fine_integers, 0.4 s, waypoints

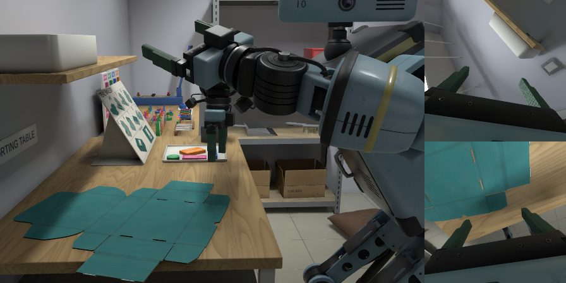R 449 -2 137, 2 8 -100, -26 -96 -8, 110. L 526 365 440, 73 -62 29, 69 65 -33, 110. Base. Camera 476 1060 439, -1 -97 -25, -100 1 -1
44933,-217,13740,-30363,4008,-173,11000,52617,36543,43962,2306,13063,-9084,11000,0,0,0

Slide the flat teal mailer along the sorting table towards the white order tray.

44943,-221,13729,-30249,3860,-226,11000,51480,29971,39029,8884,11052,-6472,11000,-8,43,2
